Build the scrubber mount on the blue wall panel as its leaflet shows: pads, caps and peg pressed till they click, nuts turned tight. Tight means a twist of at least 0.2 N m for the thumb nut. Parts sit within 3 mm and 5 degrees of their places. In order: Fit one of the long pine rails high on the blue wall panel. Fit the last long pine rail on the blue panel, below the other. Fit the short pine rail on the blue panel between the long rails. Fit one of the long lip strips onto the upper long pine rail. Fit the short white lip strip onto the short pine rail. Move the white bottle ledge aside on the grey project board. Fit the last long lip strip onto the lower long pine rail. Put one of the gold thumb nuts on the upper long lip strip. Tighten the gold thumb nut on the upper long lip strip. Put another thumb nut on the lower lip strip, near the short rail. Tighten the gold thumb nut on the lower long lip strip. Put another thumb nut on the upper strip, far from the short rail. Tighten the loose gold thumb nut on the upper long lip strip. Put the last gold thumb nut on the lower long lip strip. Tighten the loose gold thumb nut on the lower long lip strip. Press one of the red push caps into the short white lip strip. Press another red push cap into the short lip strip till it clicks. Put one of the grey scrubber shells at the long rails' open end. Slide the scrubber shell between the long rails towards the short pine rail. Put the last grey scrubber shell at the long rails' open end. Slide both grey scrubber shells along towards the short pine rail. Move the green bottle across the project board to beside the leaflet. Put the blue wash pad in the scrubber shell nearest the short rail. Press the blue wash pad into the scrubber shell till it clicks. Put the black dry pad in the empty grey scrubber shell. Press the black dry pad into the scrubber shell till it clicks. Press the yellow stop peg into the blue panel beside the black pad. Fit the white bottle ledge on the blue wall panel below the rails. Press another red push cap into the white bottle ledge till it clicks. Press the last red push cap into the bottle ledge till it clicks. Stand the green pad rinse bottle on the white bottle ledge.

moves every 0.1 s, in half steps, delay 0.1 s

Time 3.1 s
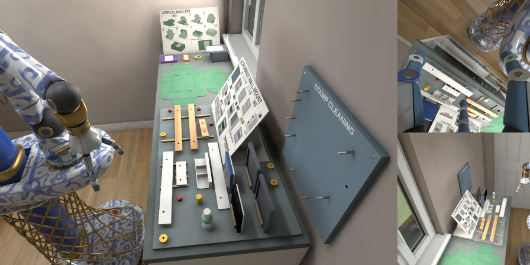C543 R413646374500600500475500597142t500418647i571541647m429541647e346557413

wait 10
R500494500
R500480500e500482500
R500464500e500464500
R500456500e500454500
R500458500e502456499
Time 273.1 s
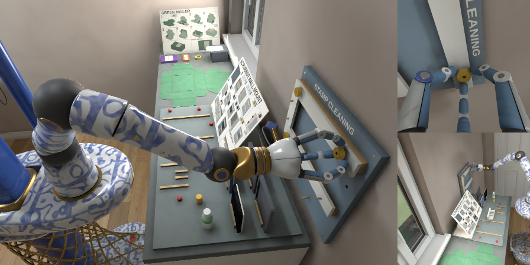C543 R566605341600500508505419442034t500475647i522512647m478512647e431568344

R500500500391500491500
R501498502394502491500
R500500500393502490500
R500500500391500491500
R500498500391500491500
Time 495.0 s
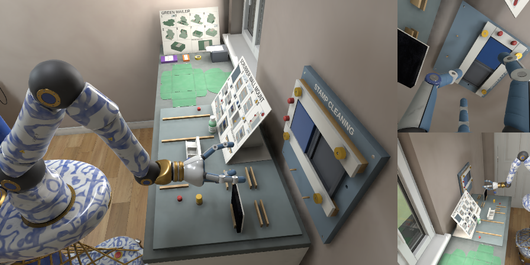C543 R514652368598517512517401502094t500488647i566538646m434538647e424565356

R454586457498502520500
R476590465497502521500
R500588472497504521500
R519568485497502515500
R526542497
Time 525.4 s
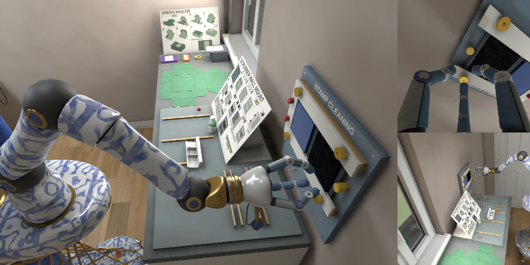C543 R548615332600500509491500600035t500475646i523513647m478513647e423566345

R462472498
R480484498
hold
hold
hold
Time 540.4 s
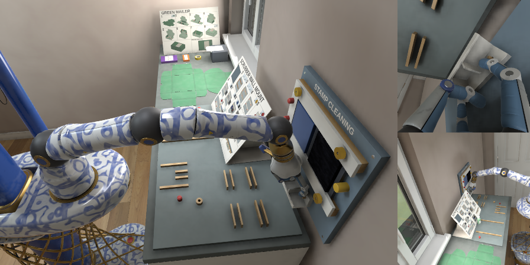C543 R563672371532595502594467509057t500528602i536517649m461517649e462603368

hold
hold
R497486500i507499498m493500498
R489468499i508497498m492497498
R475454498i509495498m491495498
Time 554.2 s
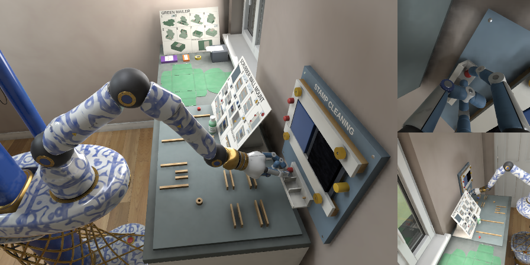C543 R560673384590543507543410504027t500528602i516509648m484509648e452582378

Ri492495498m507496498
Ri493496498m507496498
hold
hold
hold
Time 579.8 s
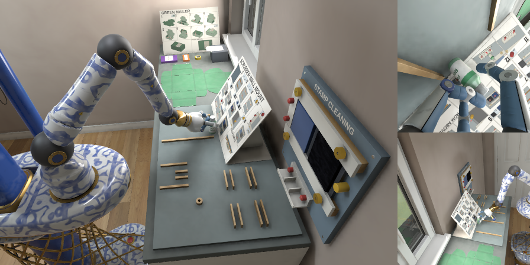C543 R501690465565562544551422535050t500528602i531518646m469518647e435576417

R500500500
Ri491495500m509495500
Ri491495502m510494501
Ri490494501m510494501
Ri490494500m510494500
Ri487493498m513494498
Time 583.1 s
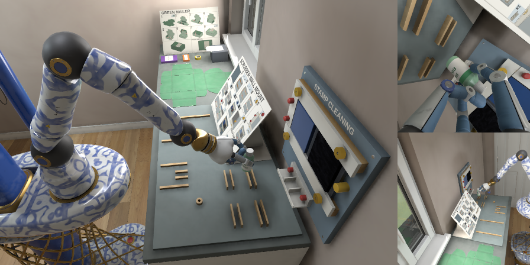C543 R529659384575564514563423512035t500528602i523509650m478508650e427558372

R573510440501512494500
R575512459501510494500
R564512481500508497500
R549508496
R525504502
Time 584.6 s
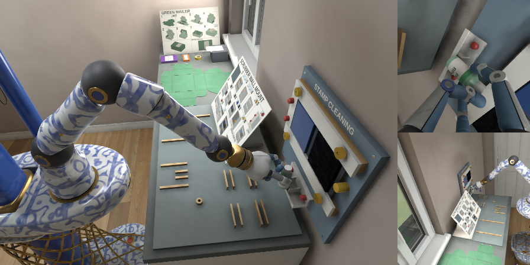C543 R556663371580560506560420506035t500528602i523509650m478508650e444572368

R525500502
R523502502
R516506500
R508508501
R503508500
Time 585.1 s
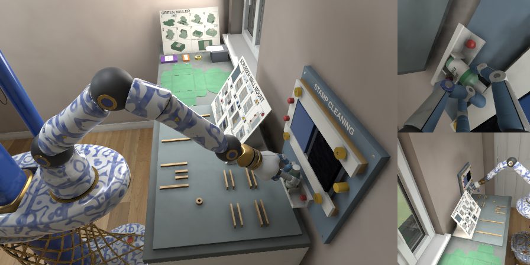C543 R562663371580560506560420506035t500528602i523509650m478508650e447576368

hold
hold
R500500500
hold
Ri507504500m492504500
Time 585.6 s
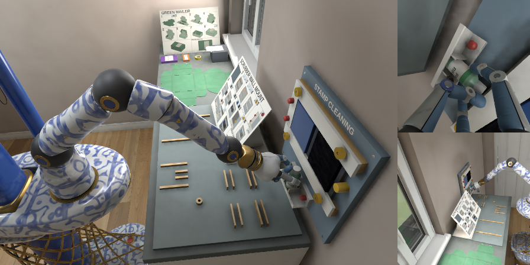C543 R562665371580560506559420506035t500528602i523509650m478508650e447576368

Ri512507500m488507500
hold
Ri508506499m492506499
Ri500502498m500503498
Ri496501498m503502498
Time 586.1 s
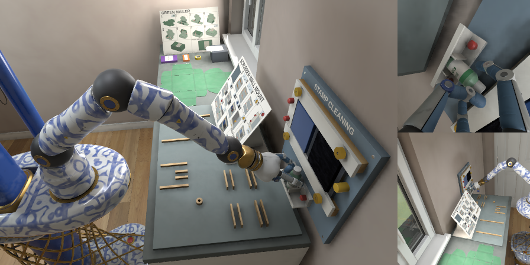C543 R562665371580560506559420506052t500528602i534515650m467515650e447576368

Ri496500498m504501498
hold
hold
hold
R483488498t500472533i493497500m507496500
R466476497t500448542i498500500m502499500
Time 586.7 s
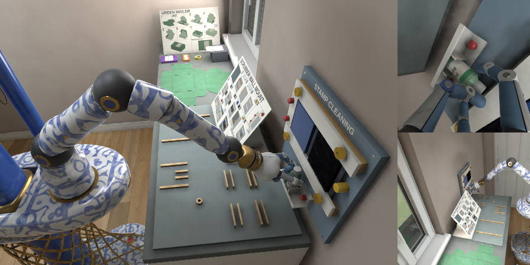C543 R562664371580560506559420506048t500528603i530516647m471517647e446575368

R448464496498500501500t500446536i503503500m496502500
R437460495t500453516i511506500m489507500
R425456494t500468505i514508500m485509500
R420456494t500474501i516509499m484509499
R417454496t500478500i516510499m484509499
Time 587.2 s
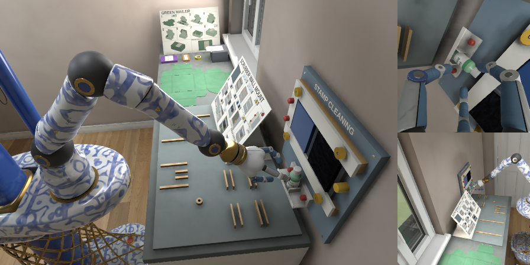C543 R548656370580560505560420506063t500462647i535520647m465520647e436565369

R421456495t500482500i515509500m485508500
R434464495t500489500i510506500m490506500
R453474497
R476486499
hold
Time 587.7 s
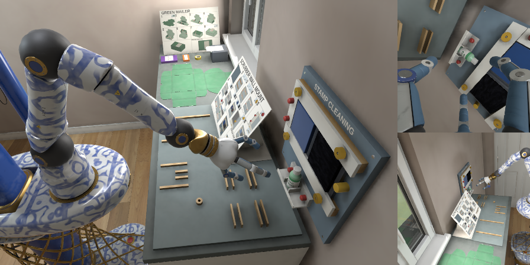C543 R530645369580560505559420507109t500437647i554531647m446531647e418554369

hold
hold
hold
hold
hold
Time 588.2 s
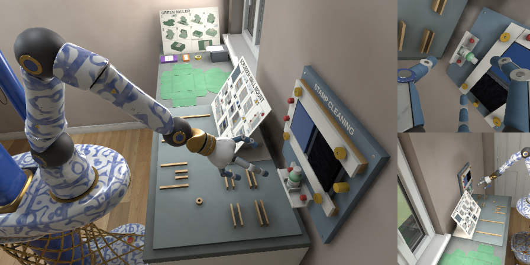C543 R529645369580560505560420506110t500437647i554531647m446531647e417553368

hold
hold
hold
hold
hold
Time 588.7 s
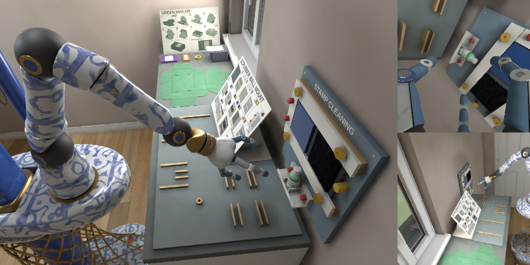C543 R529645369580560505560420507110t500437647i554531647m446531647e417553368

done
